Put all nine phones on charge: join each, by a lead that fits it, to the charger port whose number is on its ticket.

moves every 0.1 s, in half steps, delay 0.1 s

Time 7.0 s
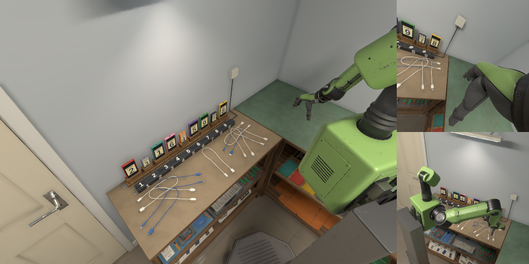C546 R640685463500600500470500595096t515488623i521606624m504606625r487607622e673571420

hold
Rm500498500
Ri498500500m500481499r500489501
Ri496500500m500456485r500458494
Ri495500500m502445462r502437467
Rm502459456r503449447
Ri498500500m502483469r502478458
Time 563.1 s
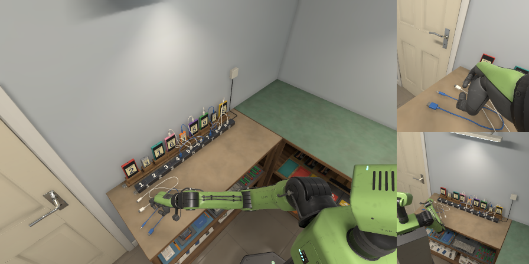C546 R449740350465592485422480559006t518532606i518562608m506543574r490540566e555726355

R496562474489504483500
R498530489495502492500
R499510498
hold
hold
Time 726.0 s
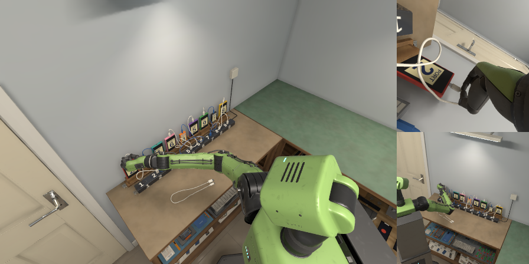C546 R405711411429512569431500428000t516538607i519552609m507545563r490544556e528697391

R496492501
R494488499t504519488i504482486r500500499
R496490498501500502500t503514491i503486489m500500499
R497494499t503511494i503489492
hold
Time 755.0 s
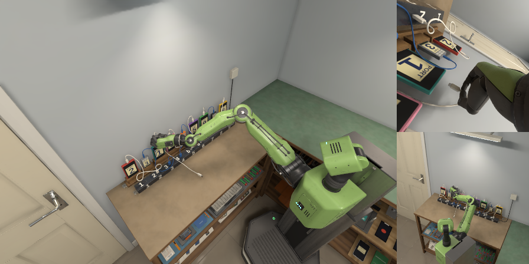C546 R438706442430510571429498430000t517538607i519552609m507544564r490543556e554670443

hold
hold
hold
R502506500500500498500
R504512501
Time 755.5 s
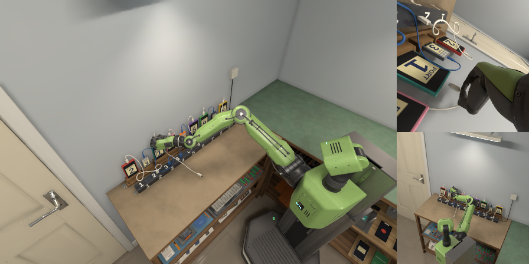C546 R438708442431511571428498430000t517538607i519552609m507544564r490543556e553670442

R502514501
R500512500
R500510498500500498500
R500508500
R500508500
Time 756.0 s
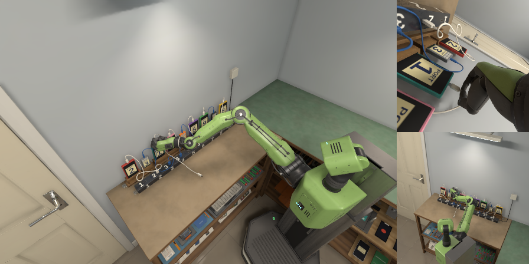C546 R438711442431512571428499431000t517538607i519552609m507544564r490543556e552671442

hold
hold
hold
hold
hold
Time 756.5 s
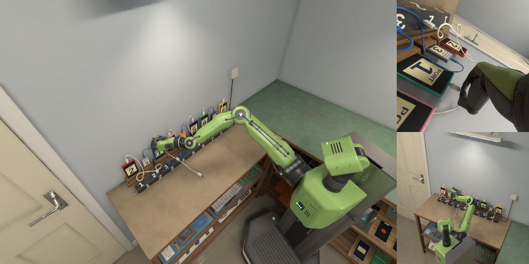C546 R438711442431512572428499431000t517538607i519552609m507544564r490543556e552671442

hold
hold
hold
hold
hold
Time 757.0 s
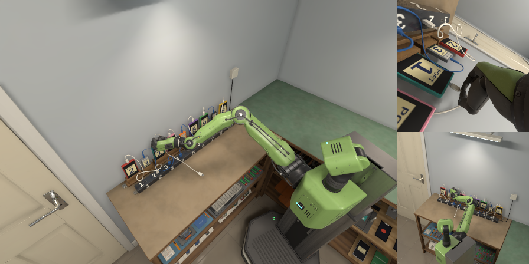C546 R438711442431512572428499431000t517538607i519552609m507544564r490543556e552671442

hold
hold
hold
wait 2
R498512499
R498516499501500498500
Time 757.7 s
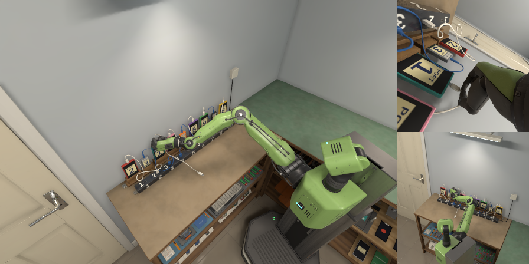C546 R438711442431512572428499431000t517538607i519552609m507544564r490543556e552671442

R498520499
R498524499500500498500
R498526499499500496500
R498526499
R500528498499500496500
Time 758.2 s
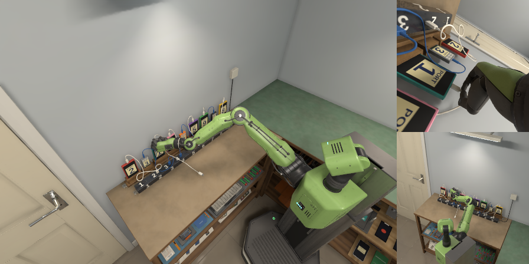C546 R438713442432512572427500431000t516538607i519552609m507544564r490543556e551672441

R498532499499502496500
R498534499
hold
hold
hold
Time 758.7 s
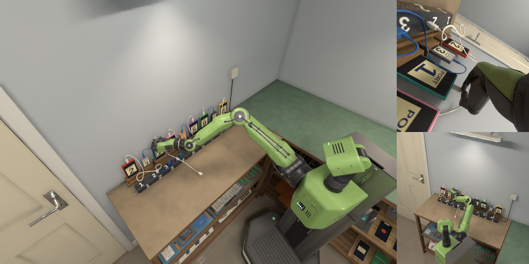C546 R438713442433512573426500432000t514539606i519552609m507544564r490543556e550672440

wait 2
R496532499
hold
R496534499
hold
R496532499
R494518501499498496500
R493504504500500500500t506521486m500501499
R495502503t505515491i503486488m500500502r500499502
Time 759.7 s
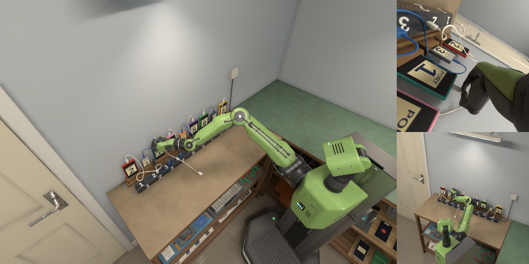C546 R438713443433512573426499432000t514538606i519552609m507544563r490543556e550672440

R498502499t504502498i501500495m500497504r500498506
Rt503493501i499511498m500499509r500497507
Rt503490502i498512499m500500509r500498507
Rt502489503i498512501r500500505
Rt502493501i499504501
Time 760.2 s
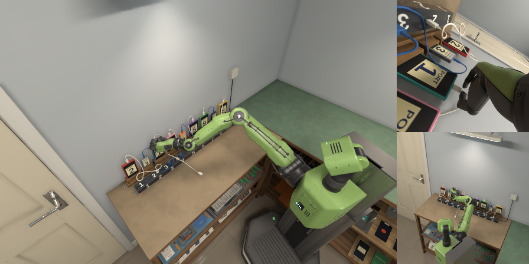C546 R437714443433512573426499432009t518530607i518564607m507544574r490540565e550672440

Rt500499499
Rt499502498
R507498494500498500500t499502499i500499500
R514498488
R528494481499498502500
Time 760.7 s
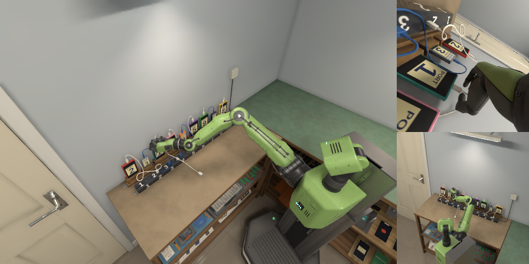C546 R439714442432512573427499432010t517529606i518564608m507544574r490540566e551672442

R541490473500500506500
R556482468500500508500
R564472468501500512500
R566458469503502514500
R559454473503502514500
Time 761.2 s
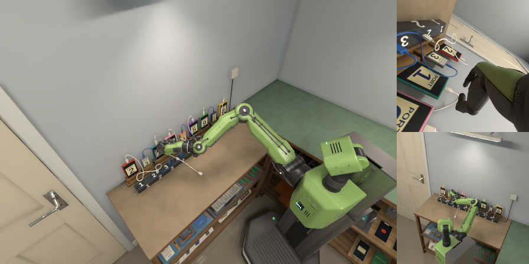C546 R451709435431507572427494432010t517529606i518564608m507544574r490540566e558674450

R536468481
R513486493
R500496498502502501500
hold
hold
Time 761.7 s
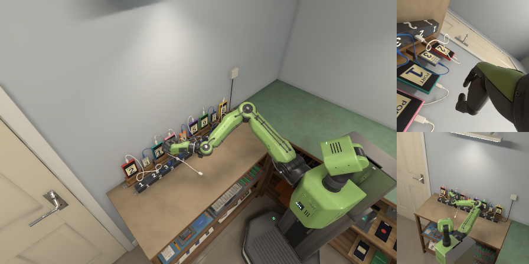C546 R457704432432502573427492432010t517529606i518564608m507544574r490540566e563677455

R502498500
R500490502e503496503
R500478500e503482503
R500468500e500470502
R501472498e500472502
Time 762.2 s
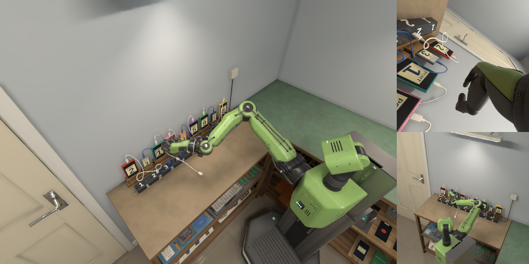C546 R457700432432502573427492432010t517529606i518564608m507544574r490540566e563673455

Re500484502
R500498500
hold
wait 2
B500500501
B500500506
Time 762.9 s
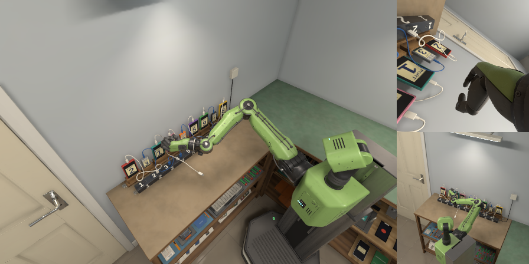C546 R457698432432502573427492432010t517529606i518564608m507544574r490540566e563671455

B500500515
B500500526
R499500496 B500500537
R499500494 B500500547
B500500556
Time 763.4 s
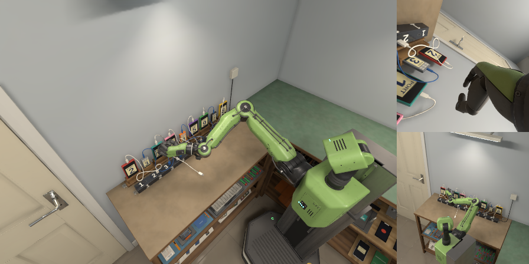C546 R453698420427502569431492428010t517529606i518564608m507544574r490540566e557671449

R499500496500498500500 B500500563
B500500570
R500498498 B500500576
R500498498500500500500 B500500580
B500500583
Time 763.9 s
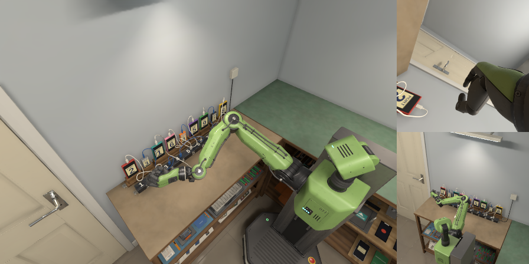C546 R443698368412502547453492412010t517529606i518564608m507544574r490540566e534670420

B500500585
B500500586
B500500584
B500500582
B500500578
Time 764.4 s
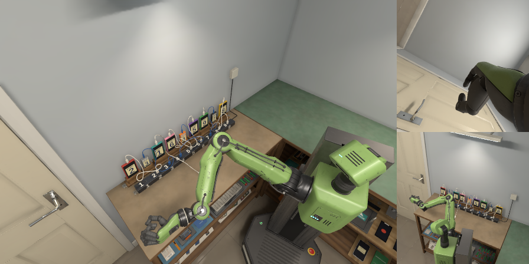C546 R449698308402502519481492402010t517529606i518564608m507544574r490540566e521670385

B500500573
B500500567
B500500559
B500500550
R501498503 B500500541
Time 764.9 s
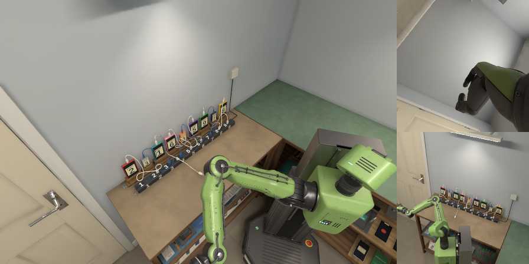C546 R466698267400502497503492400010t517529606i518564608m507544574r490540566e518670361

B500500531
B500500521
R499500502
R497500503 B506500502
B518500499
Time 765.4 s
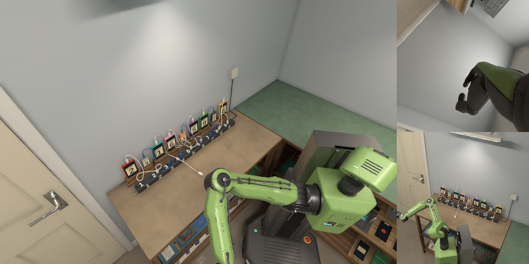C546 R476698249401502487513492401010t517529606i518564608m507544574r490540566e518671349

B534500499
B547500500
B557500500
B562500500
B562500499
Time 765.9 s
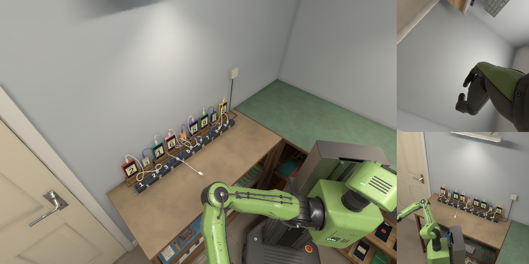C546 R472698232401502486513492401010t517529606i518564608m507544574r490540566e515672332

B558500499
B549500500
B537500500
B521500500
B508500498
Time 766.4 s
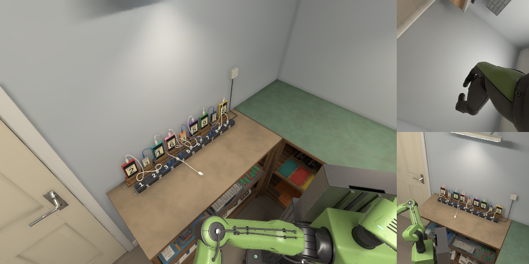C546 R466698205401502487513492401010t517529606i518564608m507544574r490540566e509672306

B500500492
B499500483
B499500472
R499500502500502500500 B500500462
B500500452
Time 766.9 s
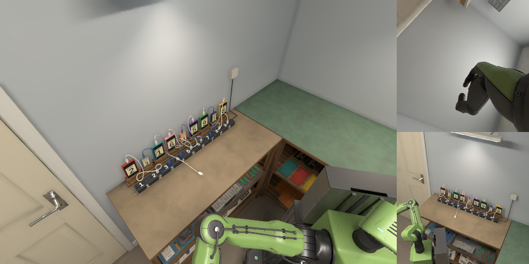C546 R462698211400502491509492401010t517529606i518564608m507544574r490540566e509672309

R499498504 B500500443
B500500436
R501500503 B500500430
B500500424
B500500419
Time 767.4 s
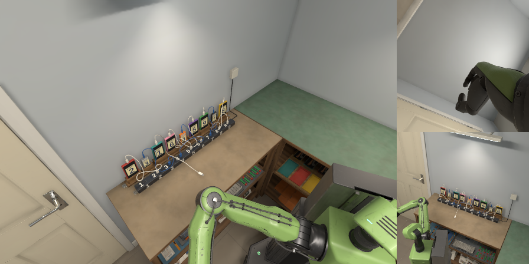C546 R444698249401502512488492401010t517529606i518564608m507544574r490540566e511672335

R499498502 B500500417
B500500415
B500500413
B500500414
B500500416
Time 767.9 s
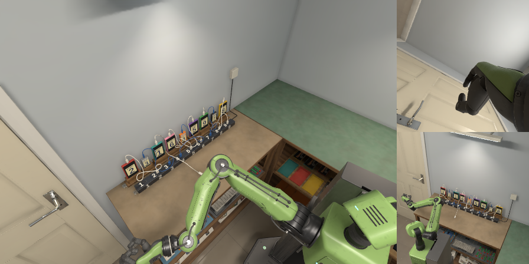C546 R434698308409502541459492409010t517529606i518564608m507544574r490540566e523673370

B500500419
B500500424
B500500430
R502500498 B500500436
B500500443
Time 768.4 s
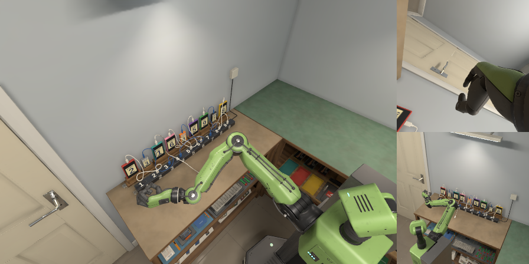C546 R442698368425502566434492425010t517529606i518564608m507544574r490540566e547673403

B500500452
R499500496 B500500462
B500500472
B500500482
R499500498 B500500491
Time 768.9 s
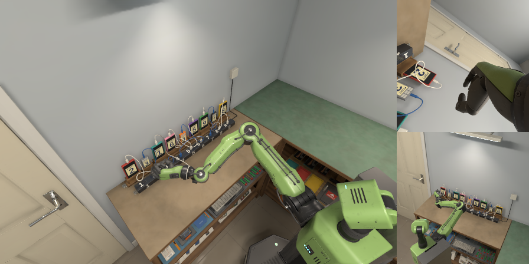C546 R451698393435502576424492435010t517529606i518564608m507544574r490540566e558672412

R499500496
hold
hold
hold
hold
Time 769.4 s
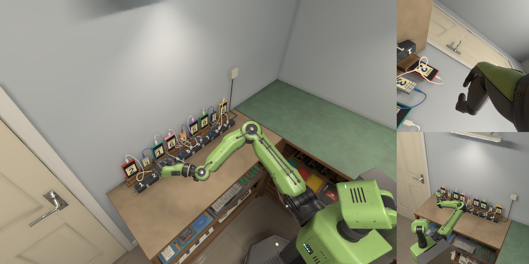C546 R452698396436502577423492437010t517529606i518564608m507544574r490540566e559671413

R490504501489494499500i500499500
R480510504476486497500t500504498i501496498m500500499r500500499
R471518507461476497500t500502500i500498500m499500500r500499500
R468522506453470496500t501504499i501496499m500500499r500500499
R470522503450468494500t500500501i500500501m500500501r500500501
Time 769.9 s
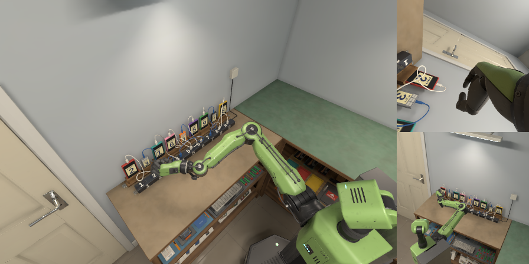C546 R448701396428518567431480431006t517532606i518562607m506544574r490540566e561676416

R475522499452466494500t500503499i500496499m500500499r500500499
R480522496454466493500t500499501i500501501m500500501r500500501
R489522497455466491500
R495522497459464490500t500498501i500502501
R504522499464464490500
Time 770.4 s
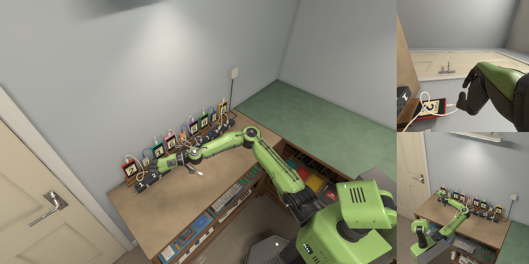C546 R442708395415546526452452427005t518532606i518561608m506543574r490540566e564690421

R511526501465466488500
R516524505467466487500
R524522509470466484500
R534524515474466483500
R541524523477468480500
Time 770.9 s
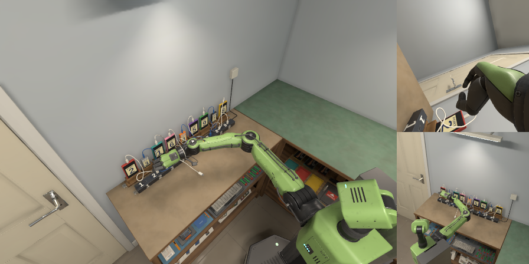C546 R447716395420558486466437430006t518532606i518562608m506544574r490540567e564699422

R549524529480470477500
R557528537485472471500
R564530545489474466500
R570534556497478457500
R576540564502482447500
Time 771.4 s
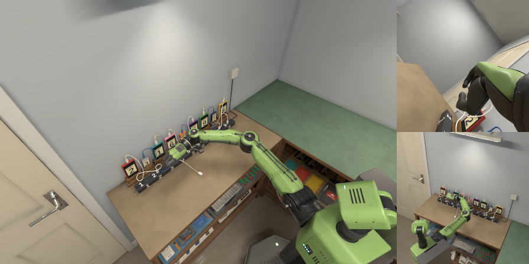C546 R460722403440571463467435431006t518532606i518562608m506544574r490540567e564698422

R574546563511490440500
R566550559516496436500
R558554553522502437500
R552558547525506438500
R548572540525508440500
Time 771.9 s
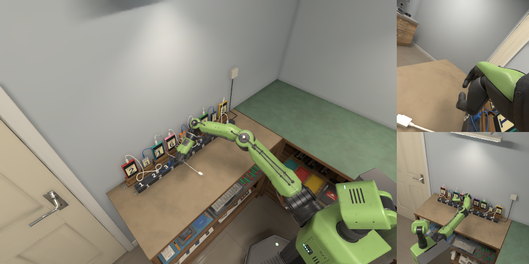C546 R479736419485594469444467424006t518532606i518562608m506544574r490540567e558690418

R545582532525508444500
R538578522519506459500e471526480
R524556511511502474500
R514530504505500488500
R504510501503500497500
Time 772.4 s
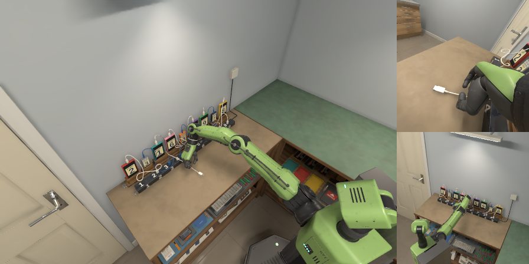C546 R490753426520597484434501425006t518532606i518562608m506544574r490540567e550692413

R500502500502500499500
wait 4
R502498499
hold
hold
hold
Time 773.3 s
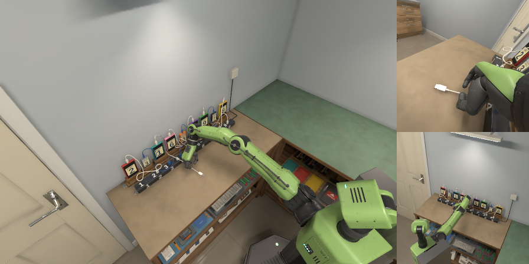C546 R491754426521597485434502425006t518532606i518562608m506544574r490540567e550692412

R514514483495488497500
R527530466492478496500
R530534468492482494500
R521528481494492494500
R514520490
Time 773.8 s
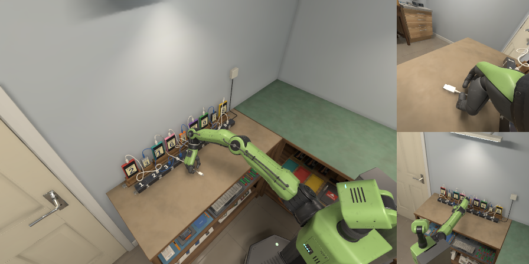C546 R495759421525595482442500418006t518532606i518562608m506544574r490540567e550693413

R508516493
R503512497
R502508499
hold
hold
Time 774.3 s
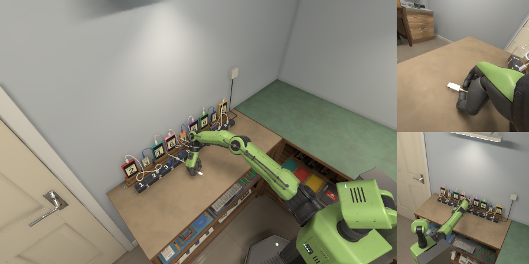C546 R497763420526595482443500418006t518532606i518562608m506544574r490540567e551694413

R500500500t500504500i500495500
Rt500505500
Ri501495500
Ri501495500
Ri501495500
Rt499501500i500495500
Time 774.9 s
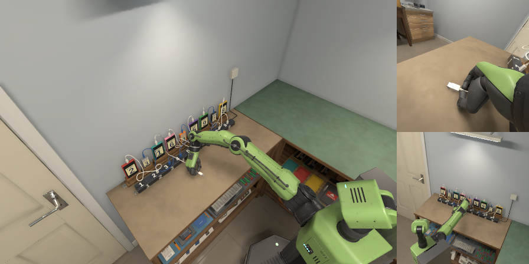C546 R497763420526595482443500418000t518537607i519556608m506544574r490540567e551694413

Rt500502500i500495499
Rt500502498i500496497r500500499
Rt500504498i501495497m500500498r500500498
Ri501495497r500500497
Rm500500497
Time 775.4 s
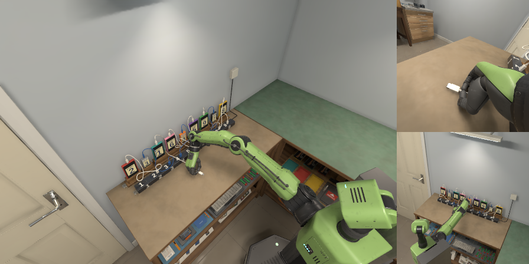C546 R497763420526595482443500418000t517537606i519552608m507544573r490540565e551694413

R500494500t501505498m500500497r500501498
R500486500497500499500t501505497i501495497m500500497r500501498
R499474498497500497500t501506497i501494497m500500497r500500497
R499466498497498497500t501507496i502493496m500500497r500500497
R499462498497498497500
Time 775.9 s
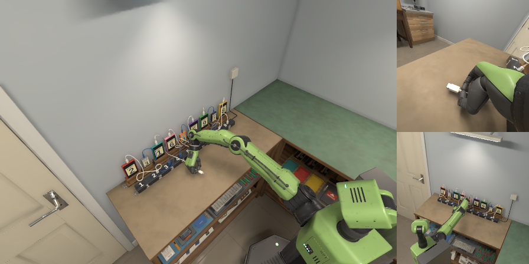C546 R497759420528594481443500418000t517537606i519551608m507544569r490541561e550693413

R500466500497500497500t501508496i501492495m500500498r500501498
R502478499
R502490499499500498500t502510495i498492495m500501498r500501498
hold
Rt502511494i501490493m500501498r500501498
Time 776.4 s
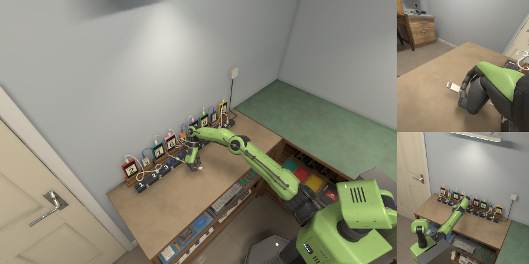C546 R497753420530593479443500418000t516537606i520551608m507544566r490542558e550692412

hold
hold
Rm500500498r500500499
R497496499499500503500
R487476493495500510500
R476450489491498518500
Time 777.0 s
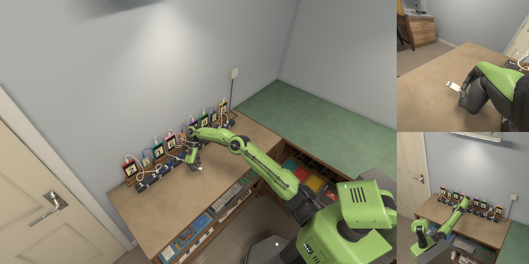C546 R496753420529593479443499418000t516537606i519551608m507545563r490543556e550692412

R461420483488498529500e513476507
R449404476487500540500t503512493i502489492
R436400470491502545500t503511494i502490493
R431412465496504547500t503513493i503488492
R417422461502506547500t503515491i503486490
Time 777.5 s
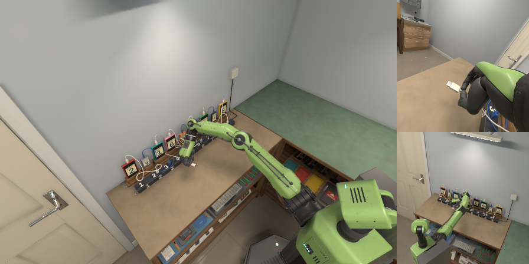C546 R485734415504596471447477419000t516537606i520551608m507545562r490543556e553686414

R411436456508510548500t504517489i504485488
R409450455514514544500t504519488i504483487
R412462458517518541500
R417476463519518536500t504520487i504482486m500500501
R424484465523520533500i504482485e499474490
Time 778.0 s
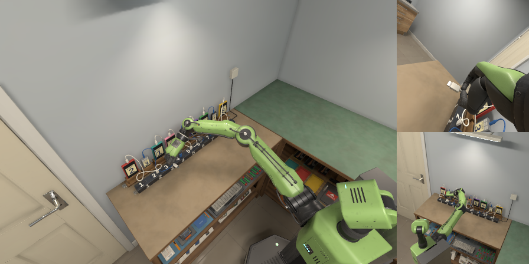C546 R461718404464591480451464420000t516538607i519551608m507545562r490543556e555677413

R429490467527520532500t504521486i504481485
R436492470528520529500
R445502471529520527500t505522485i505480483
R448502474531520526500
R453506477535520525500
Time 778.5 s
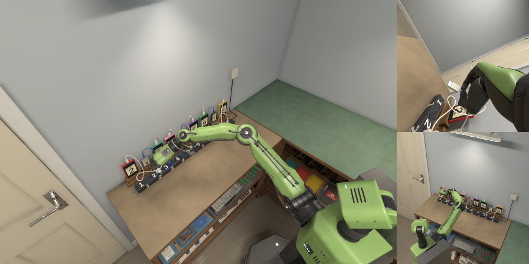C546 R443715397441580508447469421000t516538607i519551608m507545563r490543556e554671409

R461508481537520524500
R467508483539520524500
R474510483538520522500
R481508485540520521500t504520486i504482485m500500499
R485508486540518521500t504517490i504485489r500501499
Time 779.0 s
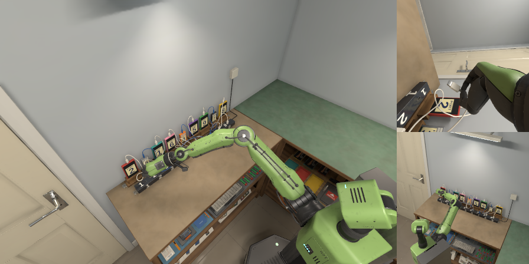C546 R433715394431558542438482424000t516538607i519551608m507545563r490543556e549665401

R492508488543518522500t503512493i503489492m500501498
R496508489540518521500t502511494i502490493m500500499
R499506490533514517500
R501502491523510512500m500500501
R503500495513506507500
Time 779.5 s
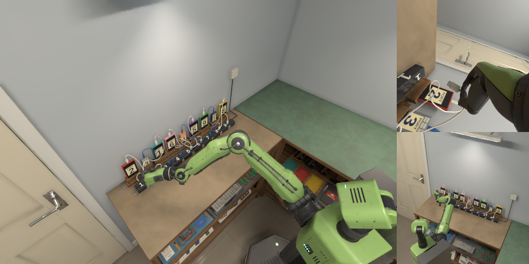C546 R431716392431527568429495430000t516538607i519551608m507545562r490544555e541663391

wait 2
R500500500500500500500
hold
R500504500
R500514500e499516498
R500532500e500534500
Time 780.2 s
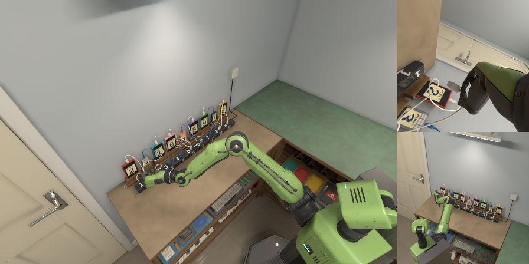C546 R431717392432521571427497431000t516538607i520551608m507545562r490544555e540663390

R500548500e499548498
R498558501e495552497
R500558500e494550495
R500552500e497548499
R502548499e500548500
